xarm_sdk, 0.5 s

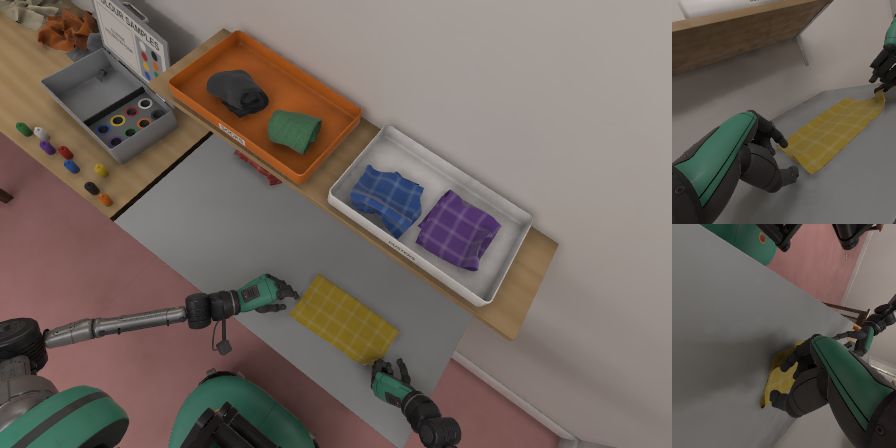R 492 -172 41, 73 23 -64, -56 73 -38, 18, tips 15 24 124, 15 70 125, 6 44 74, -10 41 66, -21 39 59. L 462 125 41, 39 -48 -79, -78 29 -56, 18, tips 15 -24 125, 15 -70 126, 6 -43 74, -10 -40 66, -21 -39 59. Base. Camera 322 3 978, 38 15 -91, 58 -81 11
right.set_servo_cartesian([492.1, -171.9, 40.9, -149.0, 41.8, -120.6])
right.set_gripper_position(159)
right.move_thumb(15.1, 23.9, 124.2)
right.move_index(14.9, 69.8, 125.2)
right.move_middle(6.4, 43.9, 73.7)
right.move_ring(-9.9, 40.7, 66.0)
right.move_little(-21.0, 39.4, 59.1)
left.set_servo_cartesian([462.0, 124.7, 41.0, -144.7, -15.1, -120.6])
left.set_gripper_position(157)
left.move_thumb(15.3, -23.8, 124.7)
left.move_index(15.4, -69.9, 125.7)
left.move_middle(6.5, -43.2, 74.1)
left.move_ring(-9.9, -40.5, 66.0)
left.move_little(-21.5, -39.5, 59.2)
base.move(0.0, 0.0, 0.0)

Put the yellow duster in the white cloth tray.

right.set_servo_cartesian([491.5, -196.4, 66.2, -149.1, 41.7, -120.6])
right.move_thumb(15.1, 24.1, 124.0)
right.move_index(14.5, 69.7, 125.3)
right.move_middle(6.3, 44.0, 74.1)
right.move_ring(-9.9, 40.7, 66.2)
right.move_little(-21.4, 39.5, 58.6)
left.set_servo_cartesian([460.1, 148.3, 63.7, -144.7, -15.1, -120.6])
left.set_gripper_position(156)
left.move_thumb(15.3, -24.0, 123.9)
left.move_index(15.4, -69.8, 125.7)
left.move_middle(6.5, -43.9, 73.8)
left.move_ring(-9.9, -40.5, 66.2)
left.move_little(-21.3, -39.5, 59.3)
